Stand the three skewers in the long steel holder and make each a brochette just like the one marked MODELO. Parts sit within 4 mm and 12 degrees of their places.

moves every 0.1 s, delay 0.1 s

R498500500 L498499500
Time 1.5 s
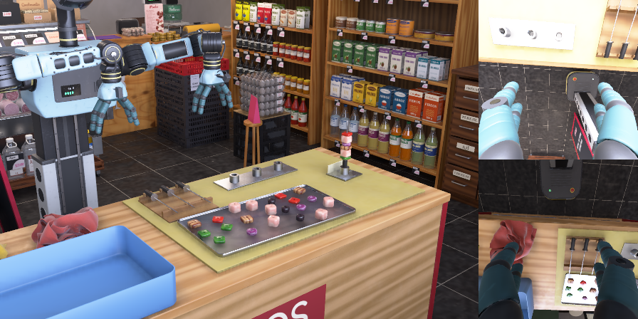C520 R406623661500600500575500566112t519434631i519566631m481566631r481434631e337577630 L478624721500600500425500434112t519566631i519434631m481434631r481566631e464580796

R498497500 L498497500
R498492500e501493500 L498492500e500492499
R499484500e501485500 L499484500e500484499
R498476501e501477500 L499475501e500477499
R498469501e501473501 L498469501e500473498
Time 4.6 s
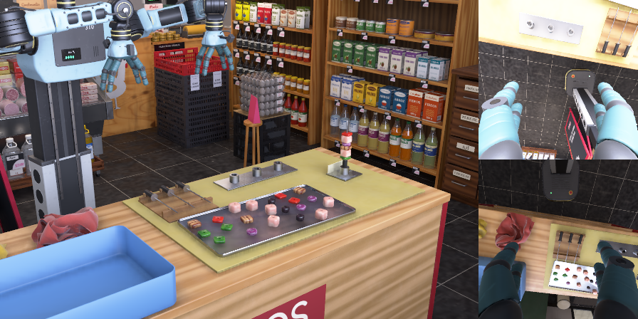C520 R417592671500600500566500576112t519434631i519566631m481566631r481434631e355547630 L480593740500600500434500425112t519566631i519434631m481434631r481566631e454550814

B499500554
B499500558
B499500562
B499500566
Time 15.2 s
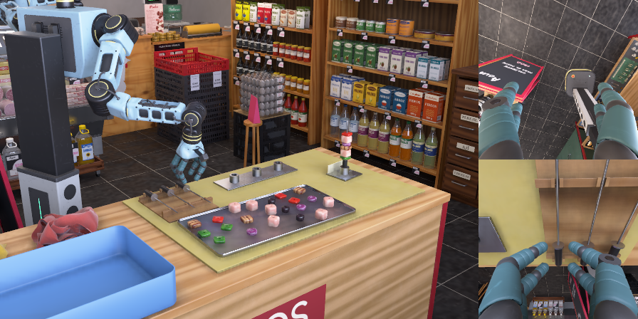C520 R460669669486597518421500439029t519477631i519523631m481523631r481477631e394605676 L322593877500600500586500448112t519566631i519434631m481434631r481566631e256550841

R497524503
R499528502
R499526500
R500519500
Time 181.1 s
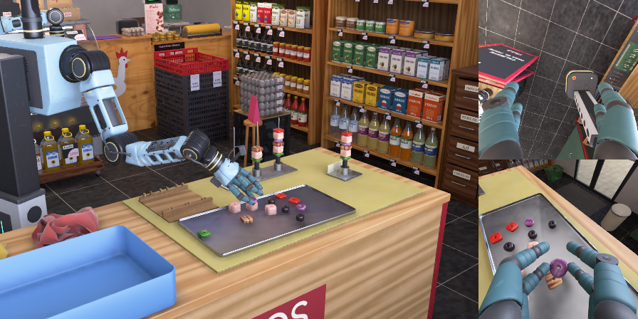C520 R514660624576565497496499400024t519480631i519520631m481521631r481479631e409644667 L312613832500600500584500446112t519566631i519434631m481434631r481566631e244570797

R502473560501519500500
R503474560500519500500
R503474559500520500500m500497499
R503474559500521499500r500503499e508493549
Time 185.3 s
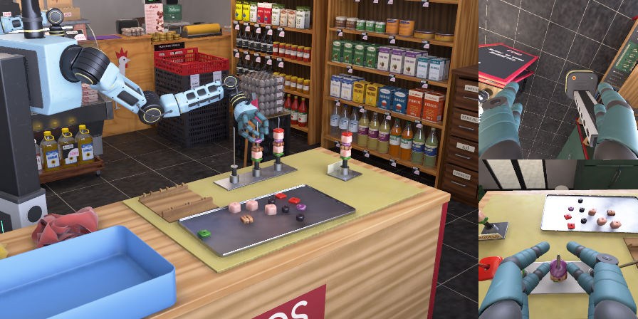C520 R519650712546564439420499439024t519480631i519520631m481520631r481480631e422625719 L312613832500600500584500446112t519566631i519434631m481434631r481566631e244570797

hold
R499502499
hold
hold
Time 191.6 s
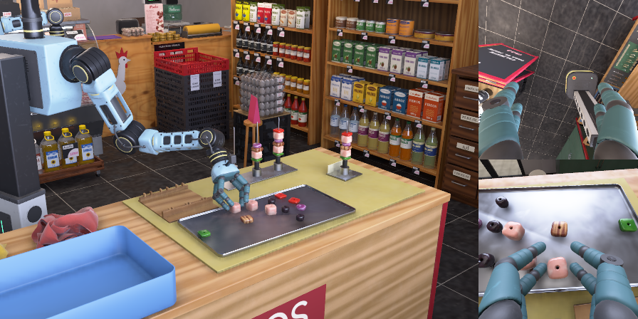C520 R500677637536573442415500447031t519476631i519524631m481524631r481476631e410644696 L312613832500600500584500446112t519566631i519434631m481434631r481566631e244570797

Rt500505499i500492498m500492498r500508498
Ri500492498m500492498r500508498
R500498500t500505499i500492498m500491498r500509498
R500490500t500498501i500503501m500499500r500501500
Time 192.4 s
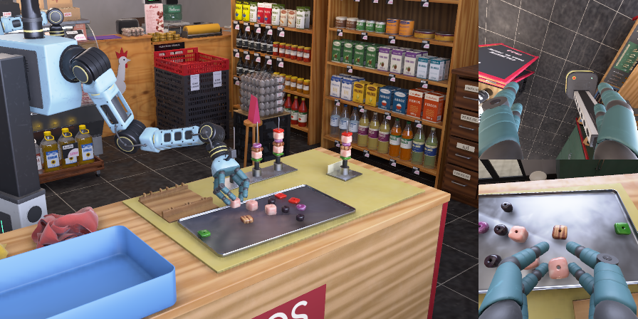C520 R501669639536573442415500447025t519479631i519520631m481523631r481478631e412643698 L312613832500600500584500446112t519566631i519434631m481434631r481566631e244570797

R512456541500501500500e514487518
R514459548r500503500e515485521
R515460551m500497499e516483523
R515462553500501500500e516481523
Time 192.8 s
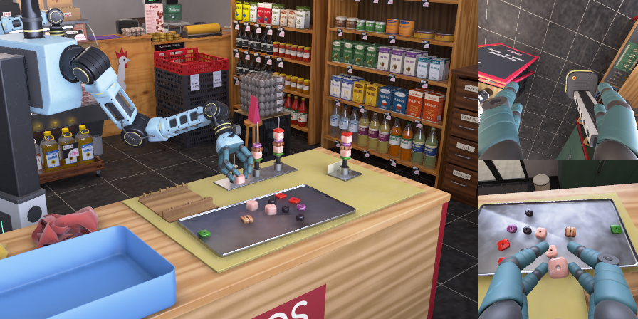C520 R505654653536573442415500447026t519479631i519520631m481522632r481477632e416638705 L312613832500600500584500446112t519566631i519434631m481434631r481566631e244570797

R515463554m500496499r500504499
R515464554500502500500
R514465555
R514465555m500496499
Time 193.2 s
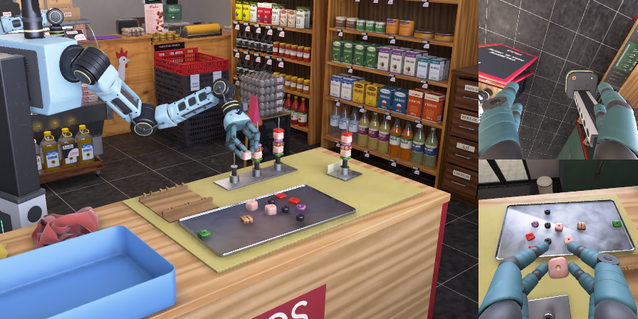C520 R510642672534573441414499449026t519479631i519521631m481522631r481478632e422630713 L312613832500600500584500446112t519566631i519434631m481434631r481566631e244570797

R514466556500501500500r500505498
R514468556m500495499
R514469556
R513473554
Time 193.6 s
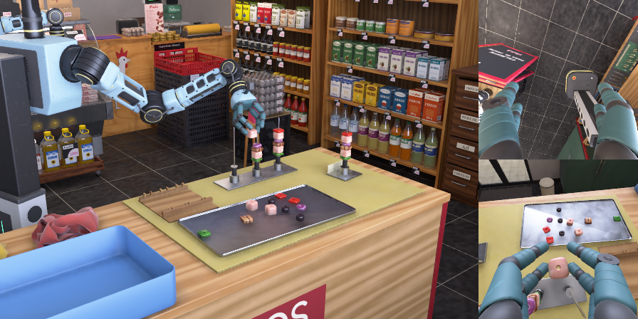C520 R515630693533573440413499450026t519479631i519521631m481522631r481478631e427619720 L312613832500600500584500446112t519566631i519434631m481434631r481566631e244570797

R512478549
R509488538r500505499
R505497525
R503502513501500500500m500494498
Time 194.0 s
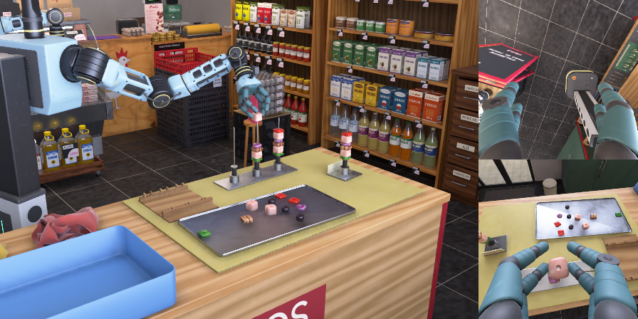C520 R519623709533573440413499450026t519479631i519521631m481522631r481478631e431610724 L312613832500600500584500446112t519566631i519434631m481434631r481566631e244570797

R501502506
hold
hold
Rr500506498
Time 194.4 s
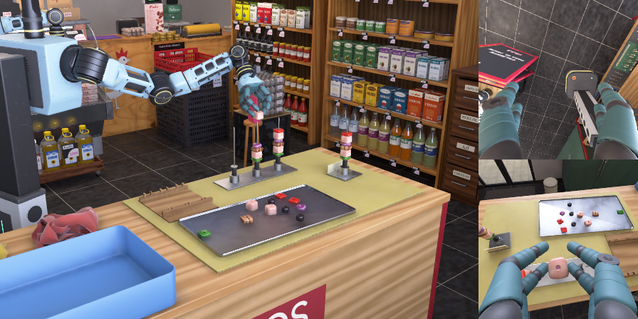C520 R519624712533573440413499451026t519479631i519521631m481521631r481478631e431609724 L312613832500600500584500446112t519566631i519434631m481434631r481566631e244570797

hold
hold
R498505499r500506499
R497511498m500494499
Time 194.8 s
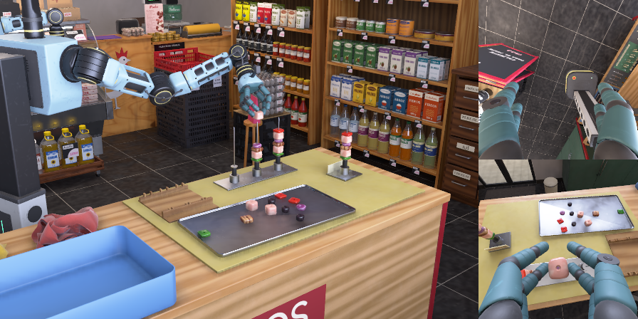C520 R519624712533573440413499450026t519479631i519521631m481522631r481478631e431609724 L312613832500600500584500446112t519566631i519434631m481434631r481566631e244570797

R498516498r500507499
R499518498
R499524499m500493498
R499530499501500499500
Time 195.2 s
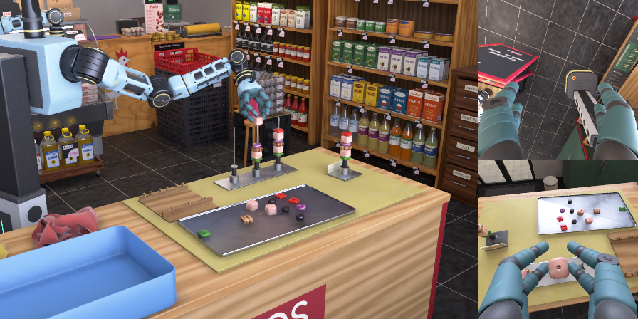C520 R519631712533573440413499450026t519479631i519521631m481522631r481479631e430612724 L312613832500600500584500446112t519566631i519434631m481434631r481566631e244570797

R499538499
R499541499r500507498
R499536499
R499526499
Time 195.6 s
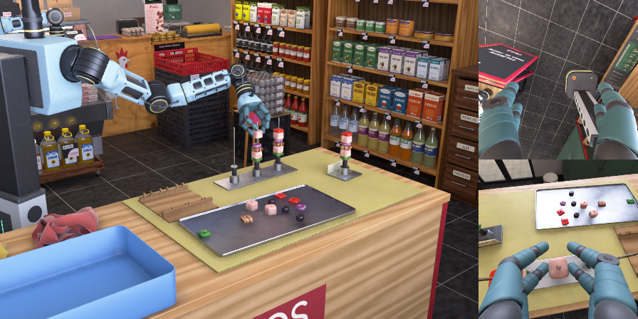C520 R519644712534573441413500451026t519479631i519521631m481522631r481479631e428617722 L312613832500600500584500446112t519566631i519434631m481434631r481566631e244570797

R499513499m500492498
hold
hold
hold
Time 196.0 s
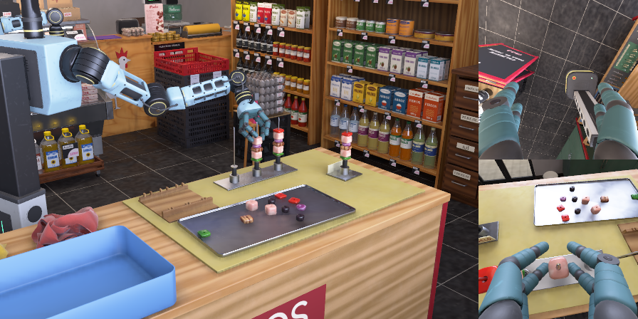C520 R518647712534573441413500450026t519479631i519521631m481522631r481479631e428618721 L311613832500600500584500446112t519566631i519434631m481434631r481566631e244570797

R500502499r500507497
Rt500494500i500506500m500498498r500501498
Rt500493500i500508500m500501498r500498498
Rm500502499r500498499
Rm500502500r500498500
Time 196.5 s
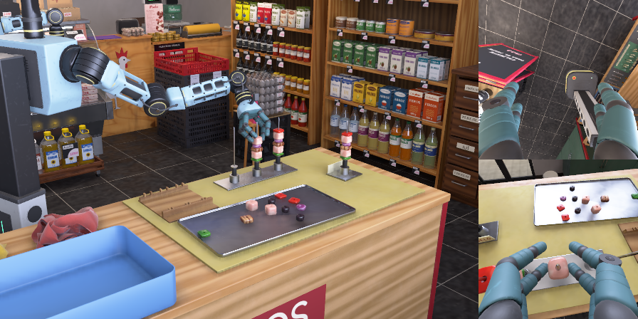C520 R519648712534573441413500450037t519473631i519526631m481523630r481477630e428618721 L312613832500600500584500446112t519566631i519434631m481434631r481566631e244570797

R499497499i500501500m500503500r500497500
R499488499m500504501r500496501
R500478499499500501500m500504501
R500465499
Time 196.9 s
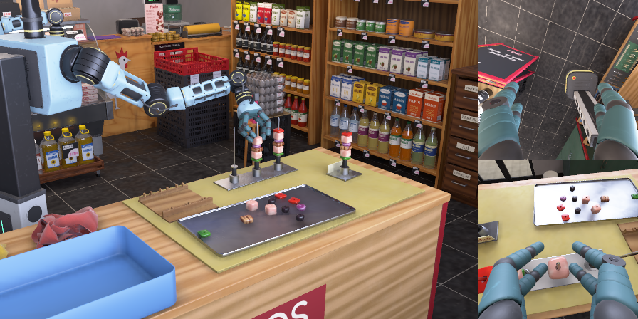C520 R519646712534573441413500450040t519472631i519528631m481526630r481474630e428617722 L312613832500600500584500446112t519566631i519434631m481434631r481566631e244570797

R501459498
R506465491500499500500
R512478483500498500500
R521497470499496499500
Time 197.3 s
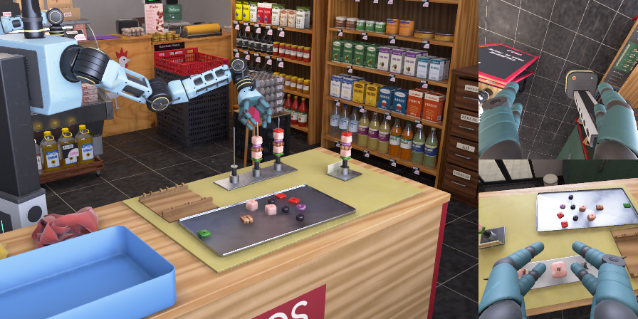C520 R520634711534573441414499450040t519472631i519528631m481528631r481473631e431613722 L312613832500600500584500446112t519566631i519434631m481434631r481566631e244570797

R528510459498493499500
R532520450498491498500
R532523445498489498500
R530525444498488498500
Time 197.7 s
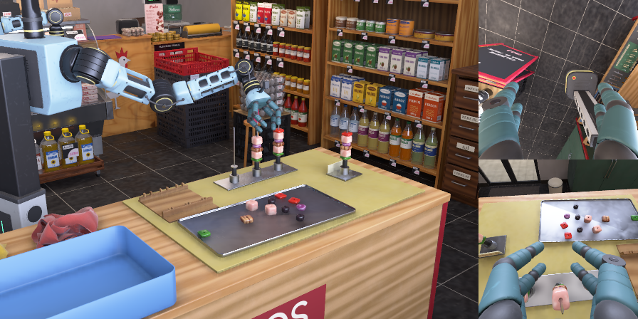C520 R530637697539572442418499443040t519472631i519528631m481528631r481473631e435616714 L312613832500600500584500446112t519566631i519434631m481434631r481566631e244570797

R528525443497487497500
R526527442497487497500
R524528442498487497500
R521532443498487497500
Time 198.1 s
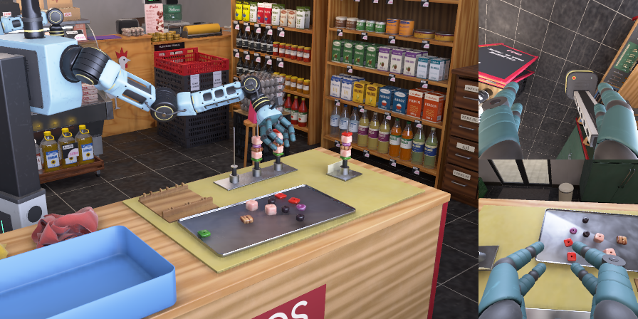C520 R540646678549569446427498432040t519472631i519528631m481528631r481473631e438620703 L312613832500600500584500446112t519566631i519434631m481434631r481566631e244570797

R518536445498487496500
R513543452498488497500
R508546462499490497500
R504542476499493498500
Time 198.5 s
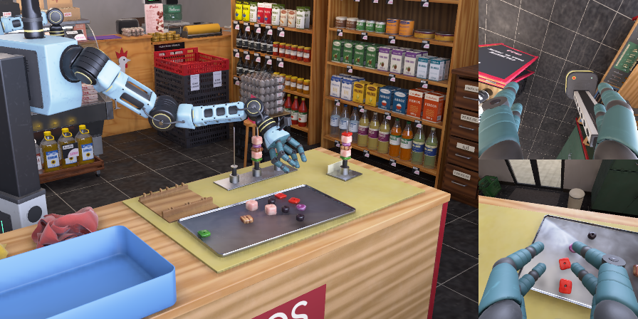C520 R547659660558566453438499422040t519472631i519528631m481528631r481473631e439624691 L312613832500600500584500446112t519566631i519434631m481434631r481566631e244570797

R501534488500495498500
R499520495
hold
hold
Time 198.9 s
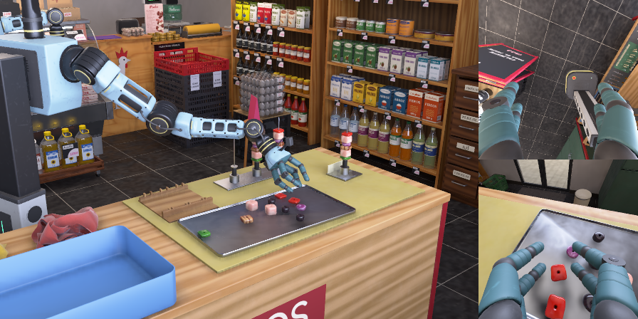C520 R548670656562565456442500418040t519472631i519528631m481528631r481473631e438625687 L312613832500600500584500446112t519566631i519434631m481434631r481566631e244570797

hold
hold
hold
R499501500500497500500
R499502500500494500500
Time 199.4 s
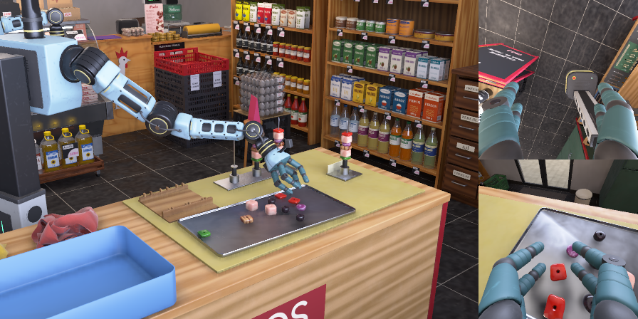C520 R548671656562565456443500418040t519472631i519528631m481528631r481473631e438626687 L312613832500600500584500446112t519566631i519434631m481434631r481566631e244570797

R499504500500489500500
R499506499500486500500
R499512499500486500500
R499517499500489500500
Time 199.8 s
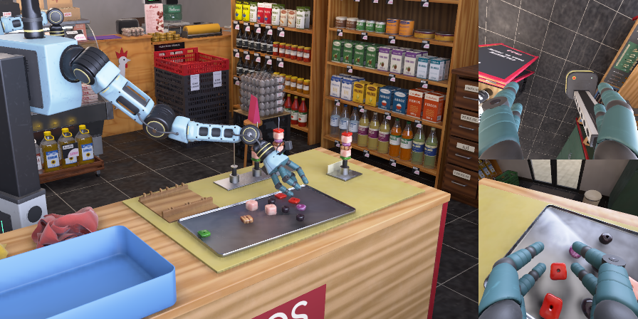C520 R548673656568565466455499411040t519472631i519528631m481528631r481473631e436629686 L312613832500600500584500446112t519566631i519434631m481434631r481566631e244570797

R499519499500493500500
R499517499
R499511499
hold
